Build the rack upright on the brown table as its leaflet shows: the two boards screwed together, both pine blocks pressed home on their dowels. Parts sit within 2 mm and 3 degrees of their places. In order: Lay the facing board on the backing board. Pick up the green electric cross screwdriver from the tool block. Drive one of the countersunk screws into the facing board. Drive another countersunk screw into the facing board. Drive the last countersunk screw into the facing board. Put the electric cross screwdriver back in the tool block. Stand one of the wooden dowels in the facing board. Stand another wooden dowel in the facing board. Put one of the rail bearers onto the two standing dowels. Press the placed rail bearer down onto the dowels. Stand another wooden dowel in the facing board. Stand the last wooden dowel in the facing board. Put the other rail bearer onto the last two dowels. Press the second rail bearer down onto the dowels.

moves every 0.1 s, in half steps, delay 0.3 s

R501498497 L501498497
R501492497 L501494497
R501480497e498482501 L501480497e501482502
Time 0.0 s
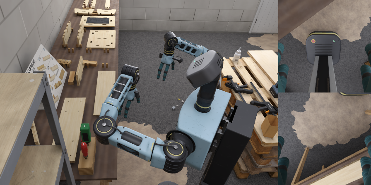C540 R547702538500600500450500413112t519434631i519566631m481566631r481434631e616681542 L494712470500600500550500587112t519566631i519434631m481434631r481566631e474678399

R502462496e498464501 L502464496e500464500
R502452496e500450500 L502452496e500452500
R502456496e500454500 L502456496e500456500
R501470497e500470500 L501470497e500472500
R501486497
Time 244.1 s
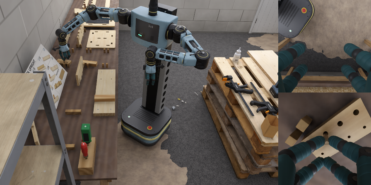C540 R355761664500600500431500572003t519493630i519513630m481504630r481493630e414677705 L526739565502600500508500400054t519535631i519465631m481465631r481535631e600682547

R590416450
R595422447
R600430444
R604442440
R611454438
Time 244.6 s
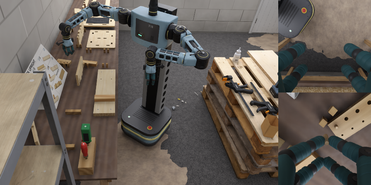C540 R370745655499600500431500572003t519493630i519513630m481504630r481493630e419674714 L526739565502600500508500400054t519535631i519465631m481465631r481535631e600682547

R614468436
R617482434
R617496434
R617508434
R617522434
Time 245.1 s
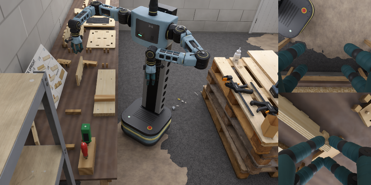C540 R392734642499600500431499572003t519493630i519513630m481504630r481493630e418674713 L526739565502600500508500400054t519535631i519465631m481465631r481535631e600682547

R614536436e470506436 Le502500499
R611548438
R604560443
R599572446
R594578450
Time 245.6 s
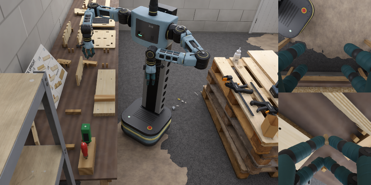C540 R417738627499600500431499572003t519493630i519513630m481504630r481493630e413675701 L526739565502600500508500400054t519535631i519465631m481465631r481535631e600682547

R586580453
R576570459
R559556469
R540536480
R522518492
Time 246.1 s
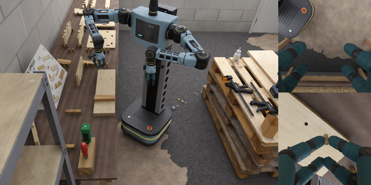C540 R438755615500600501431499572003t519493630i519513630m481504630r481493630e409681683 L526739565502600500508500400054t519535631i519465631m481465631r481535631e600682547

hold
R504502502t500504499i500493498m500493497r500506498
Rt500502500i500496499m500496499r500503499
hold
Rm500496498
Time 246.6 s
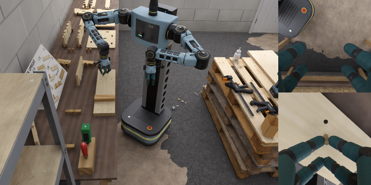C540 R443760612500600500431500572003t519493630i519513630m481504630r481493630e409684677 L526739565502600500508500400054t519535631i519465631m481465631r481535631e600682547

Rr500504498
R499500503
hold
hold
hold
R490502492
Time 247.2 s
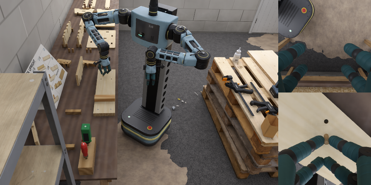C540 R443760612500600500431500572004t519493631i519513631m481505631r481492631e409684678 L526739565502600500508500400054t519535631i519465631m481465631r481535631e600682547

R481504484e500494486
R479510480
R484514484
hold
R498504497
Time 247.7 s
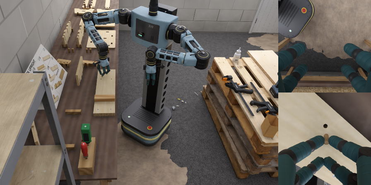C540 R440761610500600500431500572004t519493631i519513631m481505631r481492631e409683676 L526739565502600500508500400054t519535631i519465631m481465631r481535631e600682547

hold
hold
R501502502
R501504502
R501508502
R501510502
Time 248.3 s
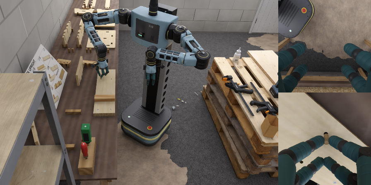C540 R439762609500600500431500572004t519493631i519513631m481505631r481492631e409684675 L526739565502600500508500400054t519535631i519465631m481465631r481535631e600682547

R501510502
R501510502
hold
R501504502
Rt500504498m500495498r500505498
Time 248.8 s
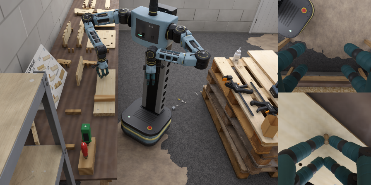C540 R439764609500600500431500572004t519493631i519513631m481505631r481492631e409684675 L526739565502600500508500400054t519535631i519465631m481465631r481535631e600682547

Ri500494498m500494497r500506498
Rt500505498i500493498m500493497r500507497
Rt500504499i500494498m500494498r500506498
Rt500501499i500498499m500498499r500502499
Rt500499500i500501500m500501500r500499500
Rt500497500i500504500m500504500r500496500
Rt500495500i500505500m500505500r500495500
Rt500488500i500510500m500512500r500491500
Rt500491500i500505500m500511500r500492500
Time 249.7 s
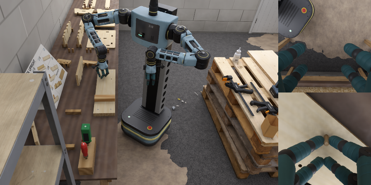C540 R439765609500600500431500572007t519491631i519514631m481506631r481491631e409685674 L526739565502600500508500400054t519535631i519465631m481465631r481535631e600682547

Ri500501500
hold
hold
R501496502
R503484501
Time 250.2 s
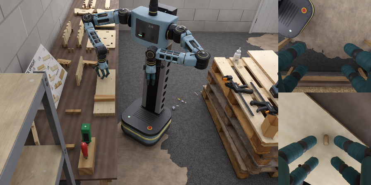C540 R439765609500600500431500572023t519481631i519520631m481518631r481482631e409685674 L526739565502600500508500400054t519535631i519465631m481465631r481535631e600682547

R508472497
R515470490
R521480485
R520496486
R512510492
R504518499
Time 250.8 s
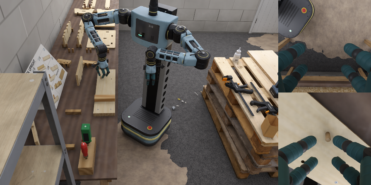C540 R441761607500600500431500572022t519481631i519519631m481519631r481481631e409684673 L526739565502600500508500400054t519535631i519465631m481465631r481535631e600682547

R503522501
R503524501
R503526501i500498501
R503524501
hold
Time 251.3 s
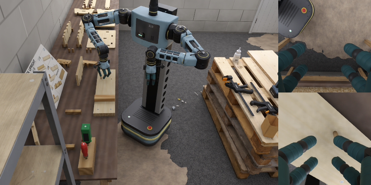C540 R443762606499600500431500572023t519481631i519520630m481519631r481481631e410685671 L526738565501600500508500400054t519535631i519465631m481465631r481535631e600682547

hold
R501492502t500499500i500499502m500501500r500499500
R499468506499498496500i500499503
R482448530499492496500
R463438559501486497500
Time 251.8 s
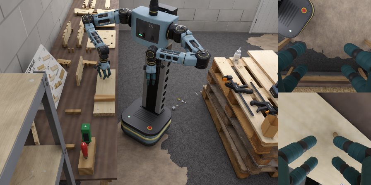C540 R443763606498600500431498572023t519481631i519520630m481519631r481481631e410685670 L527739565501600500508500400054t519535631i519465631m481465631r481535631e600682547

R446448591501480497500i500500499
R435460606502478499500i500501499
R426470612500476500500
R425474613501476502500
R425474613503474501500
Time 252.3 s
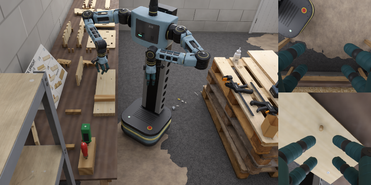C540 R436754616500600499425500566023t519480631i519519632m481520631r481480631e410679689 L527738565501600500508500400054t519535631i519465631m481465631r481535631e600682547

R426474614503474501500
R426472614503474501500e569484610
R424474615501476502500e575488601
R422476612501474502500e573494585
R416482607503474501500e563492563
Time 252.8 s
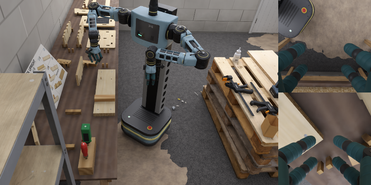C540 R420748640500600499414500551024t519480631i519520631m481520631r481480631e421674717 L526739565501600500508500400054t519535631i519465631m481465631r481535631e600682547

R404494593503472501500e541496538
R392508577503472501500e515498514
R383524552501470502500e485504489
R378538528501472502500
R378550509501472502500
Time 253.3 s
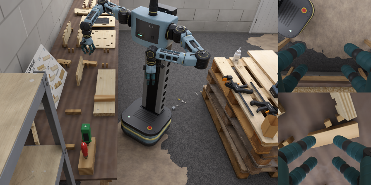C540 R401744662500600500406500533024t519480631i519520631m481520631r481480631e433673730 L526738565501600500508500400054t519535631i519465631m481465631r481535631e600682547

R378556496501474502500
R384558490499476503500
R392554487501478504500
R413544490501482504500
R436530491501486504500
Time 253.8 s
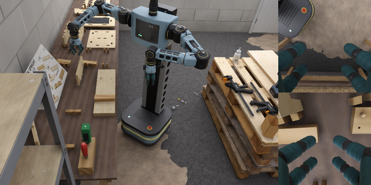C540 R375754667502600500401502513024t519480631i519520631m481520631r481480631e422675718 L526738565502600500508500400054t519535631i519465631m481465631r481535631e600682547

R465516495
R484506499
R497500499499498503500
hold
hold
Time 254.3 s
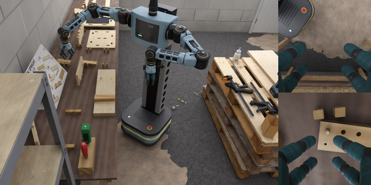C540 R359762665501600500400501502024t519480631i519520631m481520631r481480631e415677707 L526739565502600500508500400054t519535631i519465631m481465631r481535631e600682547

R502510499
R502522496
R503528498
R503528498
R503524501
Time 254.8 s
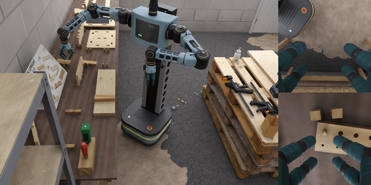C540 R359763665500600500400500502024t519480631i519520631m481520631r481480631e415678707 L526738565502600500508500400054t519535631i519465631m481465631r481535631e600682547

R503522501
R503516501
hold
hold
hold
